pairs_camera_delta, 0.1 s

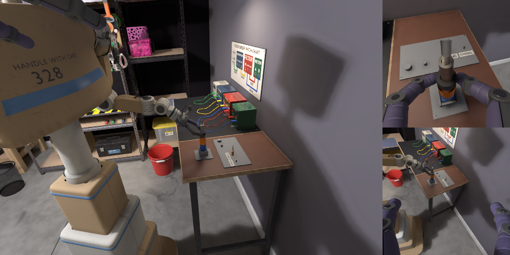R -169 -117 232, 45 10 89, 89 5 -46, 126, tips 0 -74 146, 0 74 147. L 51 25 978, 81 54 22, -8 47 -88, 24, tips 0 21 145, 0 -20 146. Base. Camera 1468, -7 -88 -48

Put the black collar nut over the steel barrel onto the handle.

R: position x=+0 y=+0 z=+0 rotation rx=-0.1 ry=+0.0 rz=+0.0 | L: position x=+0 y=+1 z=+2 grip=-15 thumb thumb_x=+0 thumb_y=-6 thumb_z=-2 index index_x=+0 index_y=+9 index_z=-3 | base forward=+0 left=+0 turn_left=+0.0
